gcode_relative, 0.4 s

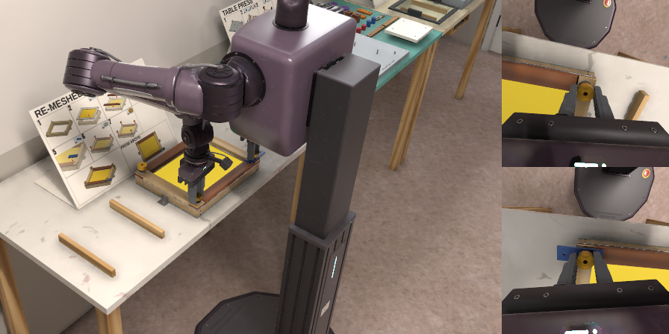R 225 -157 66, 0 0 -100, -19 98 0, 25. L 226 111 68, 0 0 -100, -12 99 0, 25. Base. Camera -576 1069 1131, 44 -66 -61, -80 -59 7

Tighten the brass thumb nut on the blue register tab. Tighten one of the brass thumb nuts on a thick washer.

T1 G91 G1 X-0.1 Y0.4 Z0.1 A0.0 B0.1 C-0.1 S37.9
T2 G91 G1 X-0.1 Y0.3 Z0.0 A0.0 B0.0 C-0.2 S35.2
